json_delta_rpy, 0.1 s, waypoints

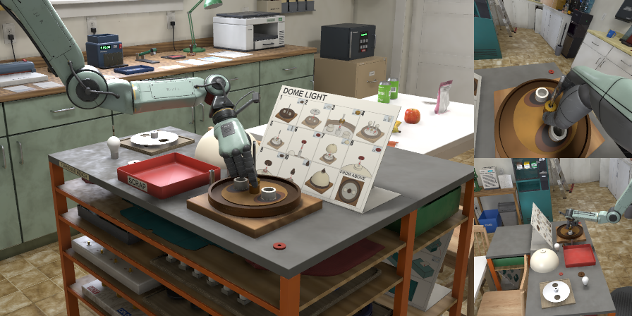R 649 -157 91, 34 -11 -93, -34 -94 -1, 23, tips 20 27 148, 20 85 150, 8 53 89, -13 48 79. Base. Camera 147 -1456 606, 32 90 -31, 94 -33 -1

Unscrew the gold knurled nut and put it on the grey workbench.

{"arm": {"position": {"x": 0.1, "y": 1.4, "z": -0.2}, "rotation": {"roll": 0.1, "pitch": 1.0, "yaw": -19.9}, "grip": 0.17, "thumb": {"thumb_x": -1.0, "thumb_y": 4.0, "thumb_z": 0.0}, "index": {"index_x": 0.0, "index_y": -5.0, "index_z": 0.0}, "middle": {"middle_x": 0.0, "middle_y": 0.1, "middle_z": 0.2}, "ring": {"ring_x": 0.0, "ring_y": 0.0, "ring_z": 0.1}}, "base": {"forward": 0.1, "left": 0.0, "turn_left": 0.0}}
